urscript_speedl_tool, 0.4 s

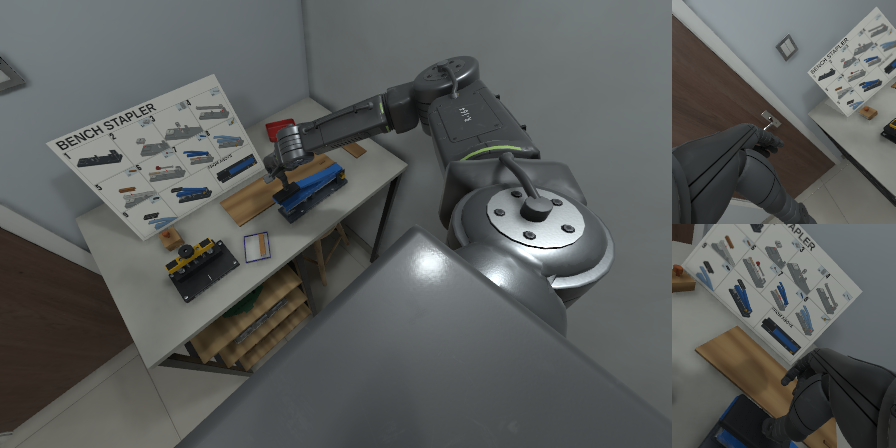R -158 557 483, 0 100 -2, -68 2 73, 29, tips 11 10 104, 12 66 106, 6 37 62, -8 34 55, -18 33 50. L -528 272 1, 0 100 0, 68 0 -73, 81, tips 13 10 103, 18 -89 104, 3 -90 105, -11 -90 102, -24 -88 86. Base. Camera 673, 0 85 53, 100 0 0

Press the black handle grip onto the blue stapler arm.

speedl(in_tool([0.001, -0.001, -0.017, 0.00, 0.00, 0.00]), a=5) # right
rq_move(179) # right
set_thumb([0.002, 0.004, 0.001]) # right
set_index([0.000, 0.000, 0.000]) # right
set_middle([0.000, 0.000, 0.000]) # right
set_ring([0.000, 0.000, 0.000]) # right
set_little([0.000, 0.000, 0.000]) # right
speedl(in_tool([0.000, 0.000, 0.000, 0.00, 0.00, 0.00]), a=5) # left
rq_move(0) # left
set_thumb([0.000, 0.000, 0.000]) # left
set_index([0.000, 0.000, 0.000]) # left
set_middle([0.000, 0.000, 0.000]) # left
set_ring([0.000, 0.000, 0.000]) # left
set_little([0.000, 0.000, 0.000]) # left
set_base([0.000, 0.000, 0.000])
